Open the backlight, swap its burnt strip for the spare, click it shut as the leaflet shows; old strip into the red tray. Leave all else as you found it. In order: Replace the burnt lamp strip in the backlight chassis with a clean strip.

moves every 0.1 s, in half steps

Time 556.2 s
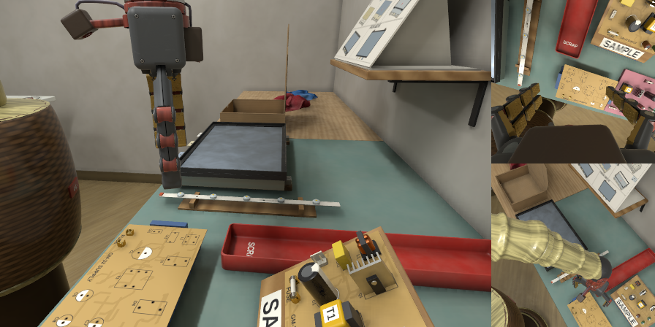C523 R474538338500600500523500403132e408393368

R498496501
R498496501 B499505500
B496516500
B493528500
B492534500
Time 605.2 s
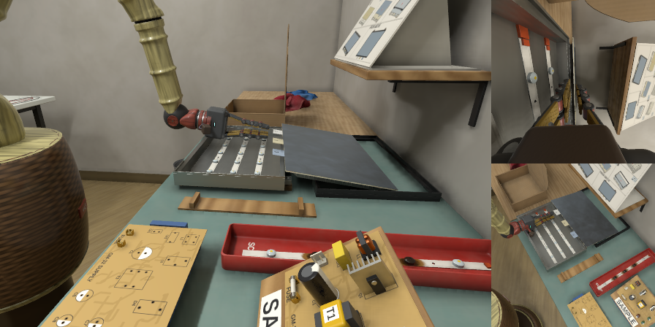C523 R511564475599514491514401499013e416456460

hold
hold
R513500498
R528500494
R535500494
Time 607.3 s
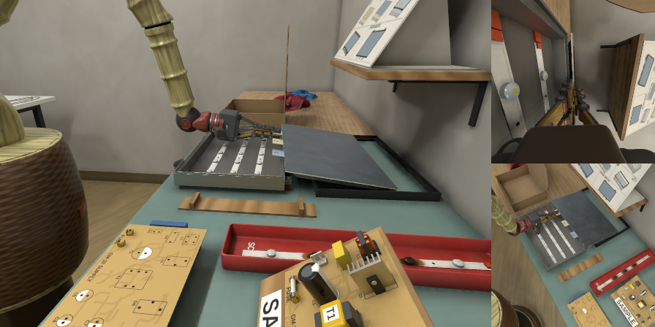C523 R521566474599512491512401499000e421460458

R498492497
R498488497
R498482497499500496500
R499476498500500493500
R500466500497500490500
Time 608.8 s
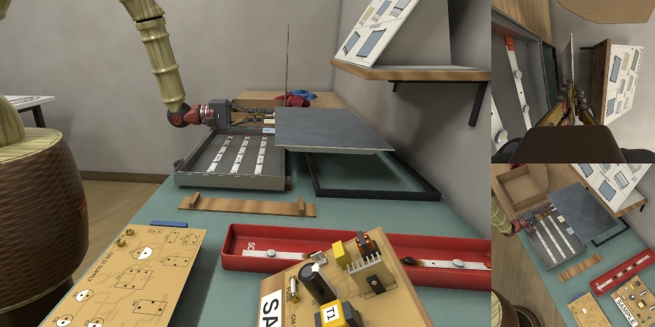C523 R513552475599497491497400501000e417456459

R441496504
R435494506
R432494506
R429494506496502495500
R429494506
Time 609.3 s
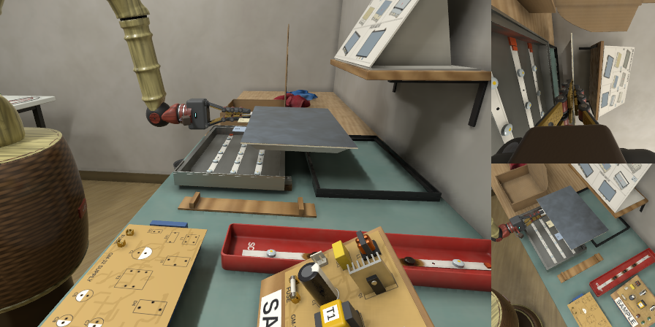C523 R495552478599497489497400501000e407453464

R429496506
R429498506
R429502506498500497500
R430504507
R432510506
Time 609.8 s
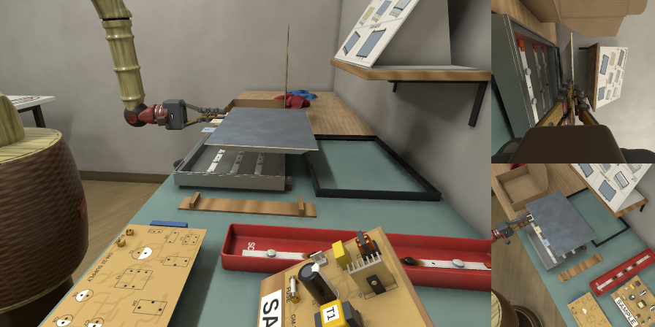C523 R476553480599497488497400501000e396453471

R435514506496500495500
R439514506
R446514505499500496500
R455512504
R466510501
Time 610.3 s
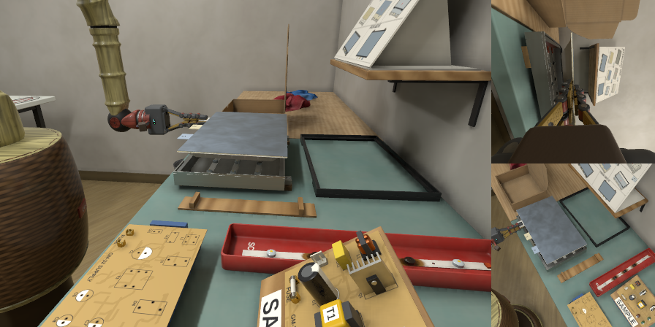C523 R462558482599497487497400500000e386457478

R477504500
R486500501
R493498498
Re508508517
R499496498496500495500
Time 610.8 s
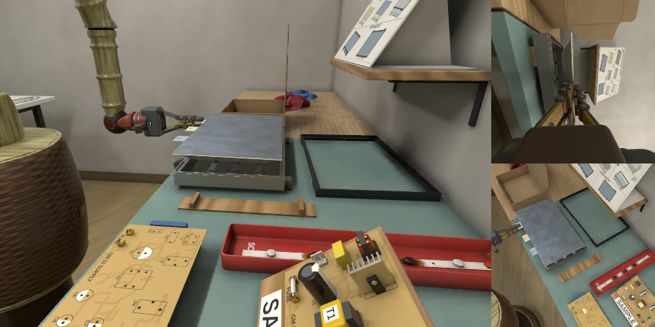C523 R459559483599497488497400501000e384458479

R499494498
R499494498496500495500
hold
R498498497
R498502497e506508511
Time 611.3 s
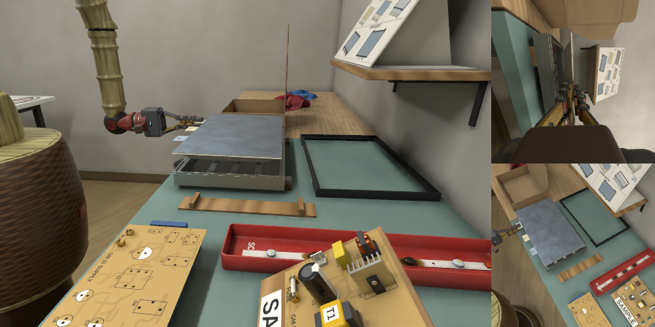C523 R459560483599496487497400501000e385458480

R499508498499500498500e506510511
R499512498500500500500e504510509
R498514497500500500500e503510508
R499510498498500501500e504506505
R499510498498500501500e504504505
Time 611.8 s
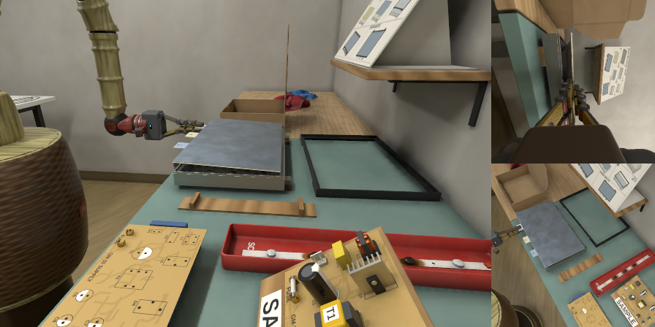C523 R459564483599501487501400499000e385460481

R500508497498500501500e504504505
R500504493497502500500e505504504
R500500490497502500500
R504500492
R511500494
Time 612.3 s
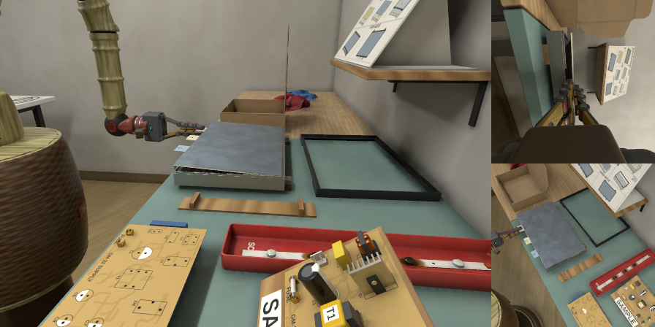C523 R460566482599503487503400499000e386460481

R512500496499502498500
R509498496
hold
R508496497
R508496497497500500500
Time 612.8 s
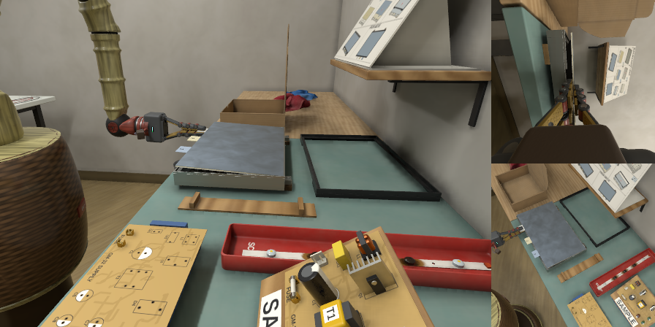C523 R461566482599503487503400499000e387460480

hold
hold
R508500497
R508506497498500497500
R508510497
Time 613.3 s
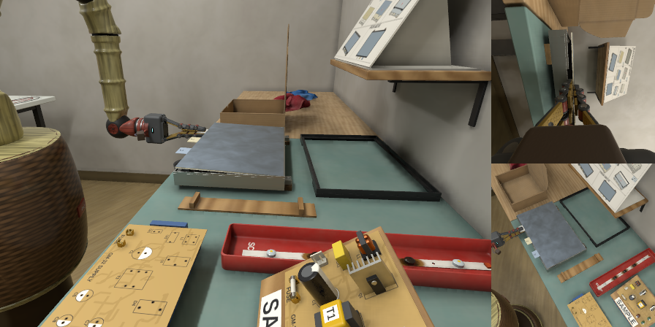C523 R461568482599502487502400500000e387462481

R508510497498498497500
R508508497
R508508497498500497500
R503504498
R502500499500500500510
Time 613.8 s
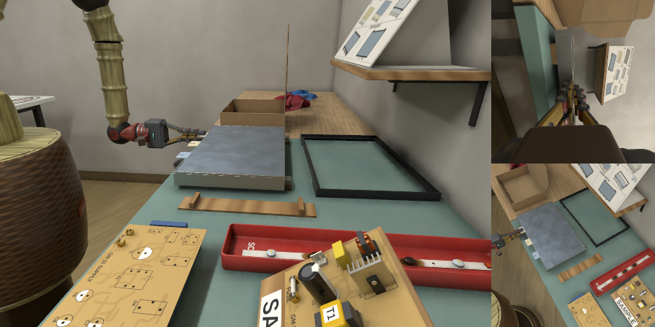C523 R461570482599500487500400500000e388466483

R502498499501500502507
hold
R502498499498500501500
hold
hold
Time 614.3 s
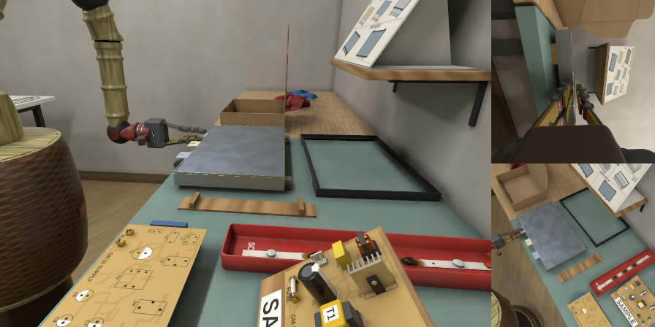C523 R461570482599501487501400500012e388466483

hold
hold
R486496501
R468496501
R454494502
R451486502501500502500
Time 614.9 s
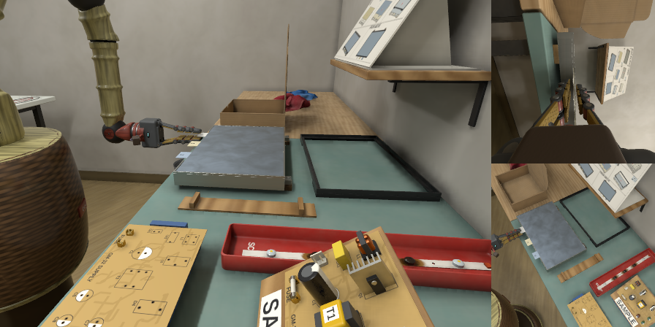C523 R455570482599501487501400500013e383466484

R470462497502500509500
R502440489503500520500
R542444476504502539500
R572462463506502551500
R586472458508502557500
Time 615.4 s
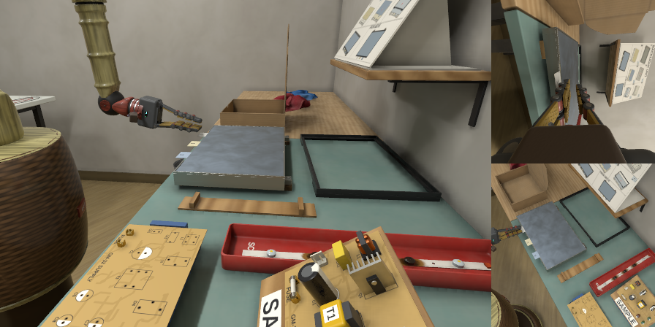C523 R460560478596527488526404497013e383439468

R585474456506500558500
R583474458506500558500
R584476459508500557500
R584480465507500550500
R580486467505500544500
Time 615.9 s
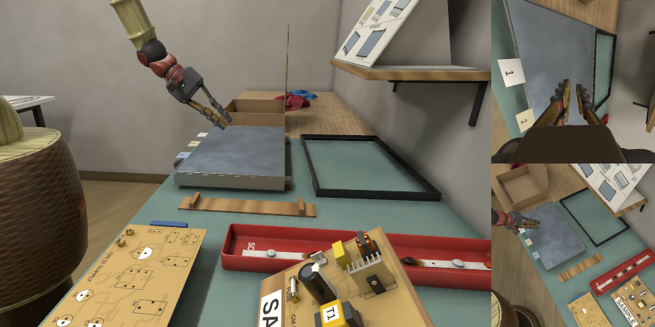C523 R484554467570571491570429491013e392416439

R570490473504500535500
R562492479503498528500
R554496479501498522500
R553498478502498519500
R553498478503500520500
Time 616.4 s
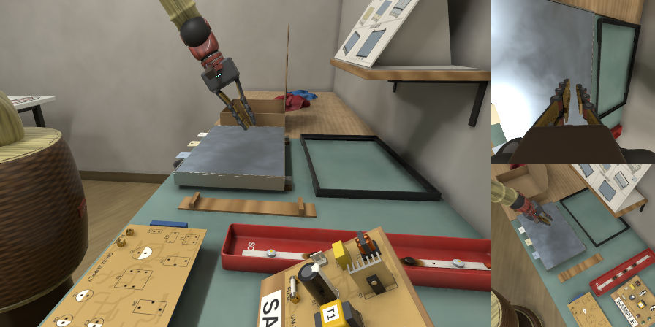C523 R501554460549587493586450490013e406414434

R554498479503500520500
R556500481503498520500
R565500476502498526500
R583500470502498533500
R593502468505498536500
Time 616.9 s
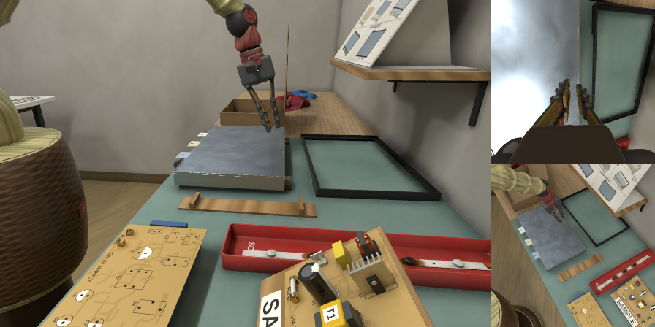C523 R519554454527596496596473490013e422423430

R596504468505498536500
R586506471504498532500
R569514476504498525500
R547524482501500514500
R524528489501500504500
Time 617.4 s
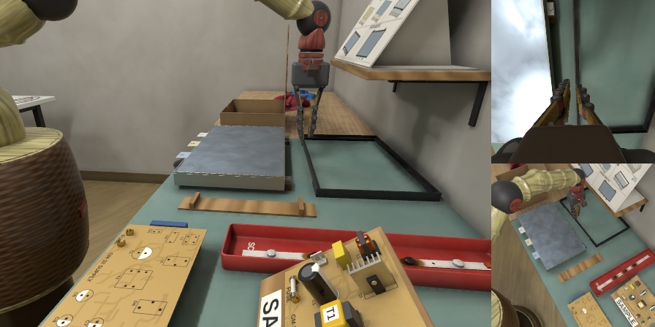C523 R540558448500600500600500491013e444448426

R509522496
hold
hold
hold
hold
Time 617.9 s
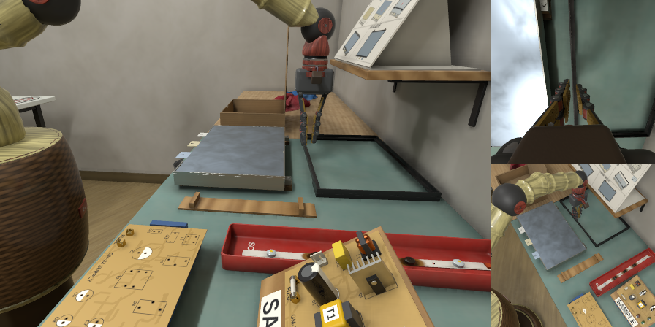C523 R542561447500600500600500491013e446451426

hold
R496498498
hold
R496496498
hold
hold
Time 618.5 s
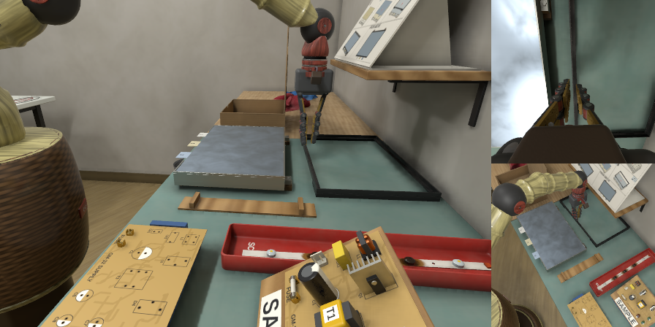C523 R541561447500600500600500491013e446450426

R497512500
R497526500
R498536497
R500534497
R498528497
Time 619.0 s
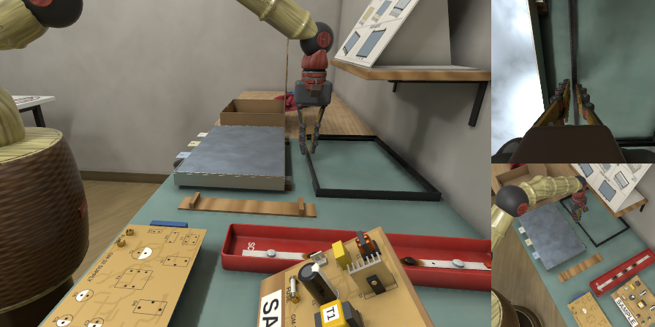C523 R542570447500600500600500491013e448454427

R496520498
R497514500
R497512500
R499506498
hold
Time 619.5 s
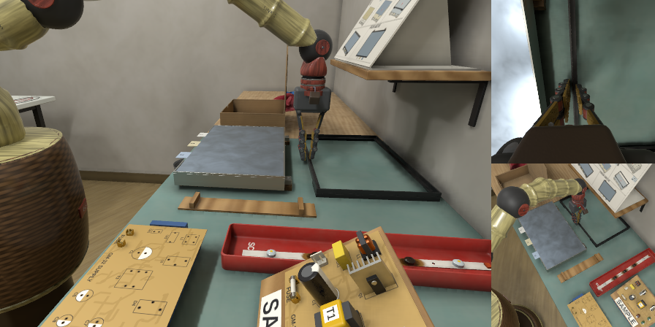C523 R542573447500600500600500491013e449456427

R498500497500500500487
hold
hold
hold
hold
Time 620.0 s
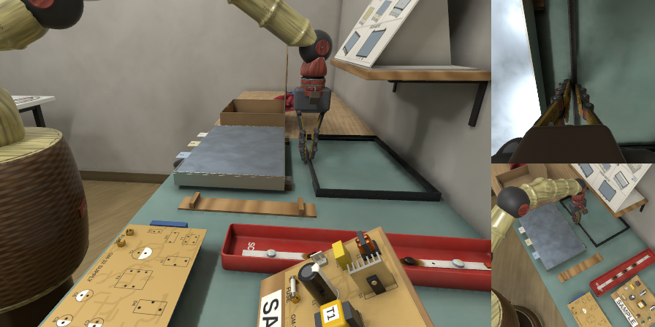C523 R542573447501600500600499491010e449456427

R496500498
hold
hold
hold
hold
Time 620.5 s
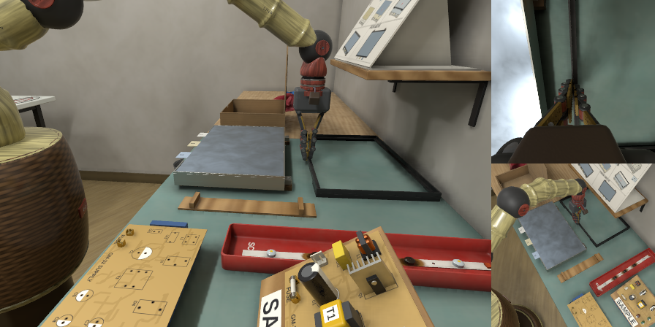C523 R541573447500600500600500491002e449456427

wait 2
R498488497
R498472497
R499446498
R497428500
R492420499500500497500
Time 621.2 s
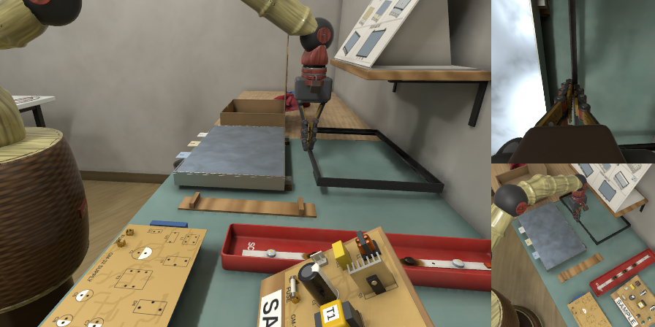C523 R541564447500600500600500491002e447451426

R479426498
R447450502
R415476506
R396490508500502500500
R392492509
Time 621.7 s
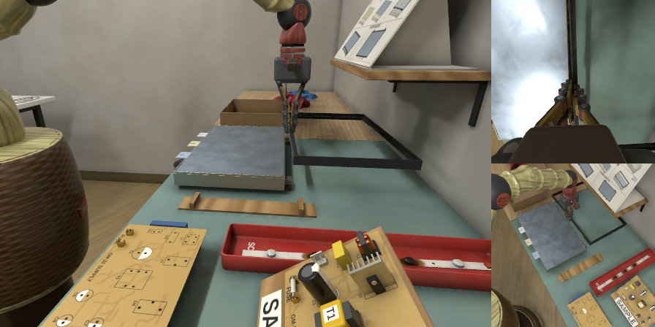C523 R525554449502600500599498490002e434433426

R390496507
R390498507500502503500
R390496507
R390496507
R390496507501500502500
